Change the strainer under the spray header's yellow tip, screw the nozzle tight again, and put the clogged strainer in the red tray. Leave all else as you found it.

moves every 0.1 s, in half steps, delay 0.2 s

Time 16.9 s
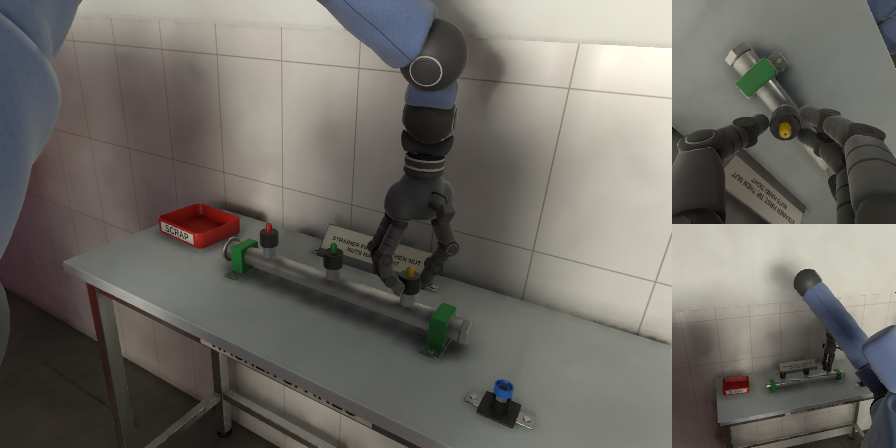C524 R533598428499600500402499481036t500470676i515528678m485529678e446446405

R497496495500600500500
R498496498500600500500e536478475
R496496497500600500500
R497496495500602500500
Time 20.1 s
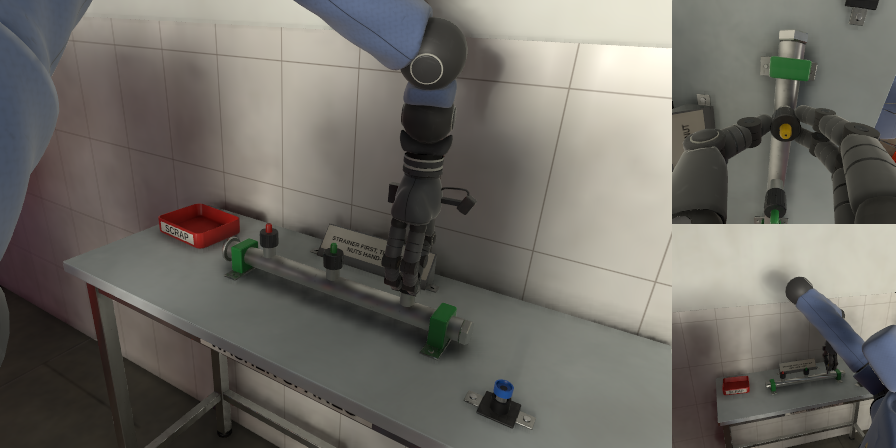C524 R533598428500600499460499408025t500475676i515523678m485523678e438455412

R496494497500400500500
R496494497500400500500
R496494497500402500500e493536519
R496494497500402502500
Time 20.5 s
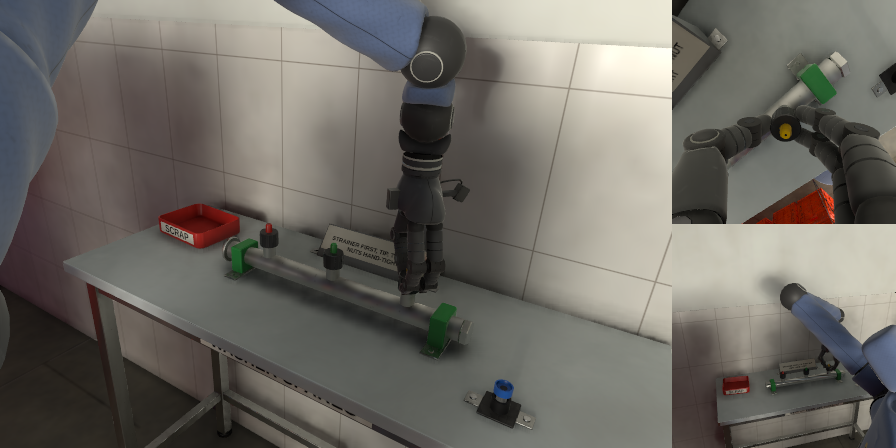C524 R532598428500600499531499405025t500475676i515523678m485523678e434462416

R497494495502402502500
R497494495502402500500e497536518
R497494495500400500500
R499494496500400500500e500534516
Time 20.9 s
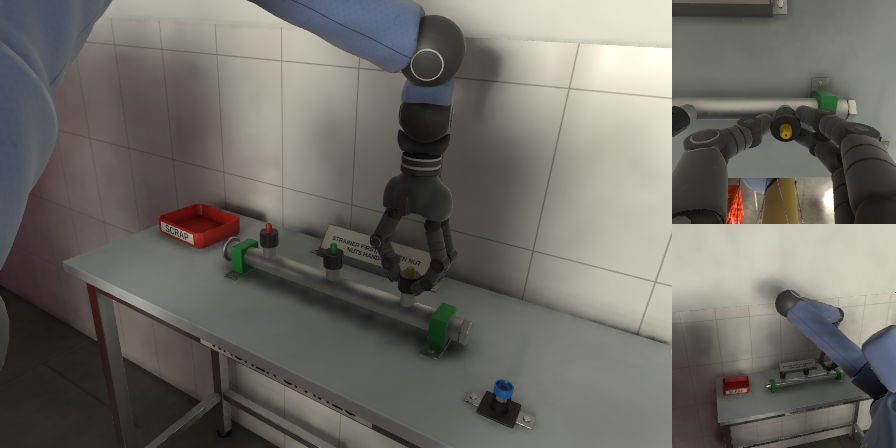C524 R532598428500600499587500450025t500475676i515523678m485523678e431470420

R499494496500402502500
R499494496500402502500e504532515
R501494496500400500500
R499494496500406500500e502530512
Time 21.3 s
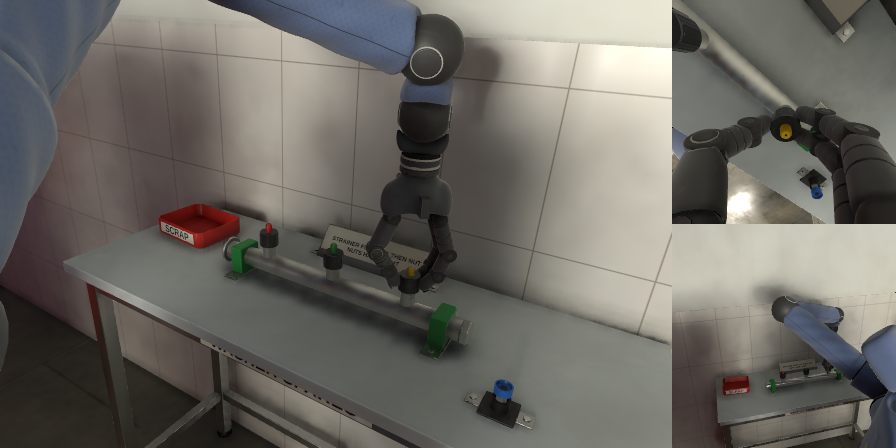C524 R532598428500600500598500521025t500475676i515523678m485523678e428476423

R499494496500442500500
R501494496500480500500
hold
hold
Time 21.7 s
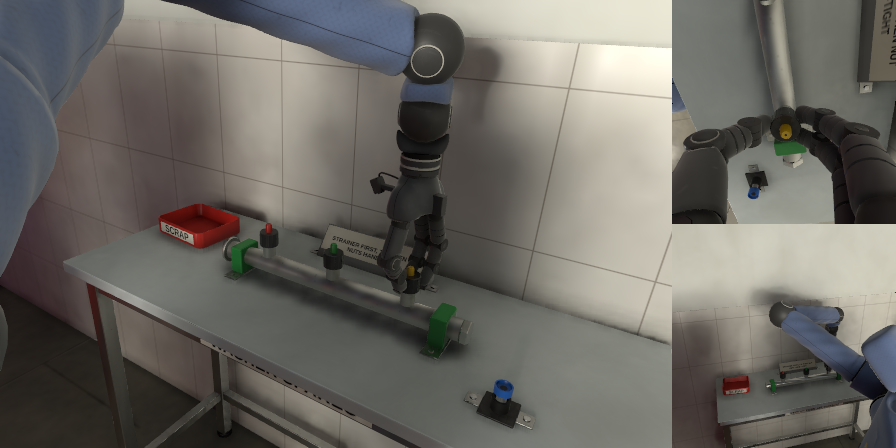C524 R532598427501600500569500572025t500475676i515523678m485523678e427481425

R498496498500502500500t500508498i500492498m500493498e515490496
R498496498500506500500t500503499i500497499m500498499e518476491
R498494498500516500500t500499500i500501500m500501500e520466487
R498496498500532500500t500498500i500502500m500502500
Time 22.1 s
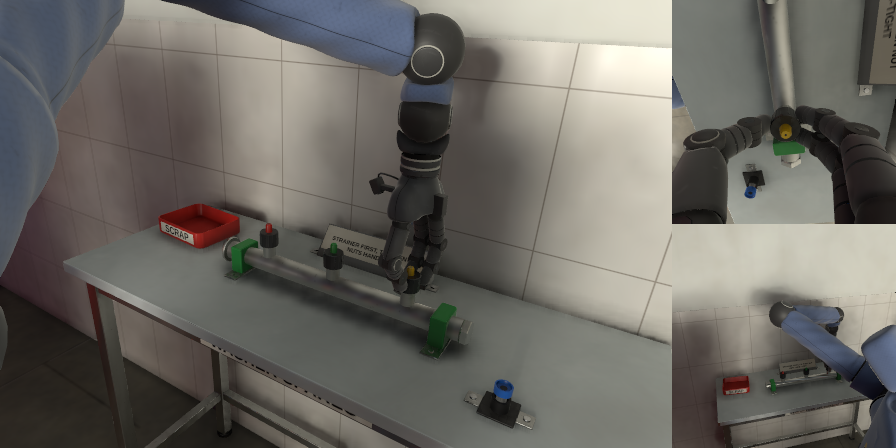C524 R532598427501600500567500574025t500475676i515523678m485523678e427480425

R498496498500560500500t500497500i500504500m500503500e516476490
R498498500500586500500m500503500
R498496500500598500500e516472488
R498496498500600500500i500502500m500502500
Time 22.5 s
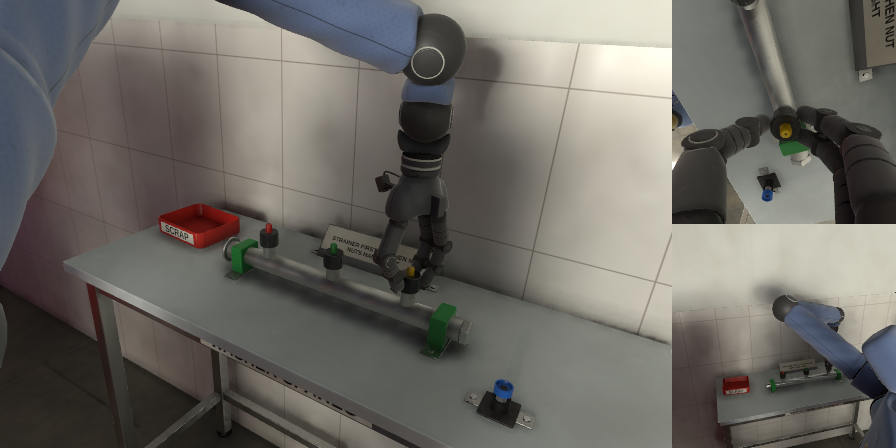C524 R532598427500600500584500555030t500472676i515525678m485526678e429473422

R498496498500600500500e520470487
R500496500500600498500
R500496500500598498500e521472485
R498496500500600500500
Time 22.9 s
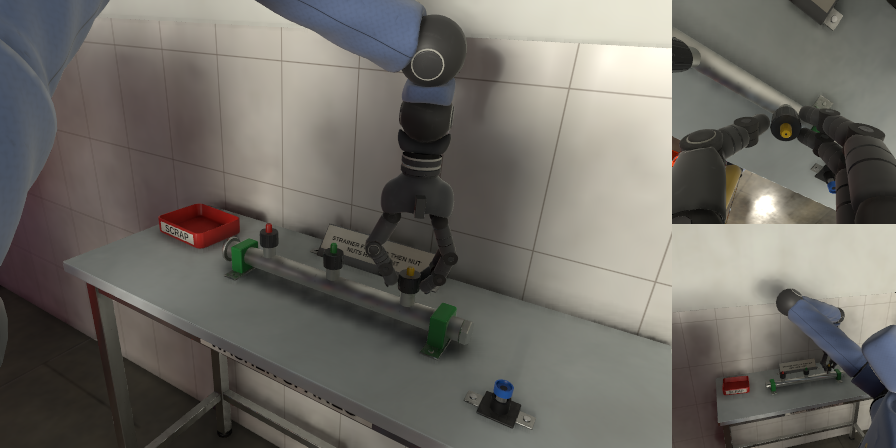C524 R532598428500600499599500485034t500471677i515528678m485528678e432466419

R498496498500598500500t500499500
R500496498500594498500e522474485
R500496500500590498500e520482489
R498496498500592500500e517492496
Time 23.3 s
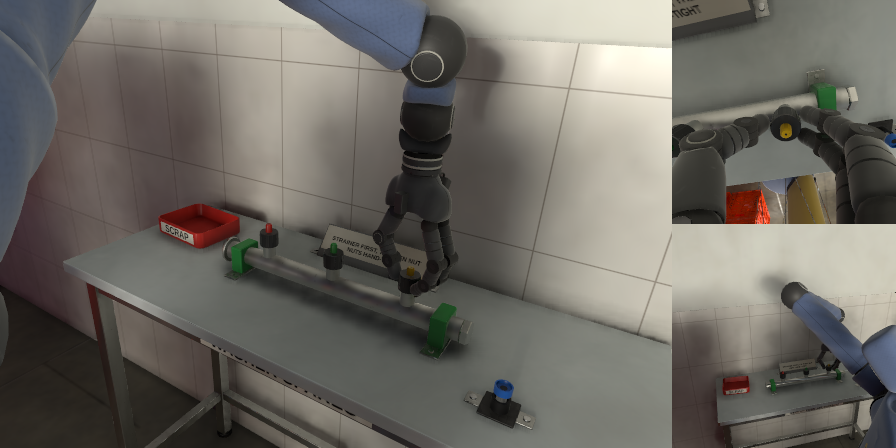C524 R532598428499600499563500423035t500471677i515528678m485528678e436459415

R500496498500596500500
R500496498500598500500
R501498496500600498500e529474480
R501496496500600498500
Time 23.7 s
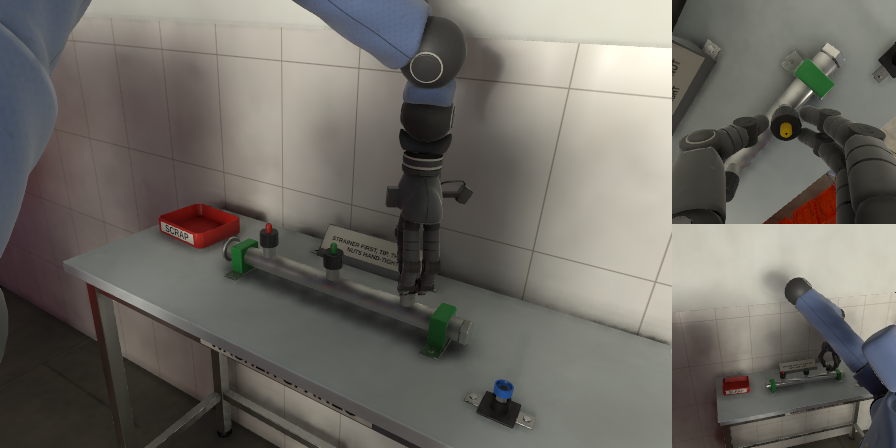C524 R532598428499600499508499400036t500470677i515528678m485528678e439454412

R501494496500600498500
R498496498500598500500
R499498496500600500500e536474477
R499498496500600500500
